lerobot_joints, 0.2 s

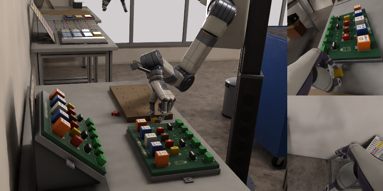R joints 114 27 -98 92 -102 77 -112, 614 -64 327, 0 0 -100, 100 0 0, 96, tips 15 -12 123, 21 106 124, 4 106 125, -13 107 122, -28 104 102. L joints 25 0 60 109 -55 -92 67, 284 625 28, 16 20 -97, 78 -62 0, 9, tips 16 -29 124, 16 -64 125, 7 -44 69, -10 -40 61, -21 -40 55. Torso joints 727. Base. Camera 149 1815 554, 14 -93 -35, -99 -17 4
{"right_j1.pos": 114.2, "right_j2.pos": 26.6, "right_j3.pos": -97.5, "right_j4.pos": 92.3, "right_j5.pos": -102.2, "right_j6.pos": 77.4, "right_j7.pos": -112.2, "right_grip.pos": 100, "right_thumb_x.pos": 14.9, "right_thumb_y.pos": -12.0, "right_thumb_z.pos": 123.1, "right_index_x.pos": 21.1, "right_index_y.pos": 105.6, "right_index_z.pos": 124.2, "right_middle_x.pos": 3.9, "right_middle_y.pos": 106.3, "right_middle_z.pos": 125.3, "right_ring_x.pos": -12.5, "right_ring_y.pos": 106.7, "right_ring_z.pos": 121.6, "right_little_x.pos": -28.1, "right_little_y.pos": 104.4, "right_little_z.pos": 102.2, "left_j1.pos": 24.9, "left_j2.pos": -0.2, "left_j3.pos": 60.1, "left_j4.pos": 109.3, "left_j5.pos": -55.2, "left_j6.pos": -92.4, "left_j7.pos": 67.0, "left_grip.pos": 10, "left_thumb_x.pos": 15.6, "left_thumb_y.pos": -29.4, "left_thumb_z.pos": 123.6, "left_index_x.pos": 16.0, "left_index_y.pos": -63.6, "left_index_z.pos": 125.1, "left_middle_x.pos": 6.6, "left_middle_y.pos": -43.6, "left_middle_z.pos": 69.2, "left_ring_x.pos": -9.8, "left_ring_y.pos": -40.2, "left_ring_z.pos": 60.8, "left_little_x.pos": -20.8, "left_little_y.pos": -40.0, "left_little_z.pos": 55.2, "t1.pos": 727.1, "forward.pos": 0.0, "left.pos": 0.0, "turn_left.pos": 0.0}

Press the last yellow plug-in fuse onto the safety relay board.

{"right_j1.pos": 114.3, "right_j2.pos": 26.8, "right_j3.pos": -97.5, "right_j4.pos": 92.5, "right_j5.pos": -102.2, "right_j6.pos": 77.5, "right_j7.pos": -112.1, "right_grip.pos": 100, "right_thumb_x.pos": 14.9, "right_thumb_y.pos": -12.0, "right_thumb_z.pos": 123.1, "right_index_x.pos": 21.1, "right_index_y.pos": 105.6, "right_index_z.pos": 124.2, "right_middle_x.pos": 3.9, "right_middle_y.pos": 106.3, "right_middle_z.pos": 125.3, "right_ring_x.pos": -12.6, "right_ring_y.pos": 106.7, "right_ring_z.pos": 121.6, "right_little_x.pos": -28.1, "right_little_y.pos": 104.3, "right_little_z.pos": 102.2, "left_j1.pos": 21.2, "left_j2.pos": -1.6, "left_j3.pos": 56.7, "left_j4.pos": 119.3, "left_j5.pos": -50.6, "left_j6.pos": -96.6, "left_j7.pos": 58.1, "left_grip.pos": 0, "left_thumb_x.pos": 16.3, "left_thumb_y.pos": -42.2, "left_thumb_z.pos": 120.0, "left_index_x.pos": 17.5, "left_index_y.pos": -51.3, "left_index_z.pos": 121.3, "left_middle_x.pos": 6.6, "left_middle_y.pos": -43.6, "left_middle_z.pos": 66.2, "left_ring_x.pos": -9.8, "left_ring_y.pos": -41.2, "left_ring_z.pos": 57.8, "left_little_x.pos": -20.8, "left_little_y.pos": -40.0, "left_little_z.pos": 53.2, "t1.pos": 726.9, "forward.pos": 0.0, "left.pos": 0.1, "turn_left.pos": 0.0}
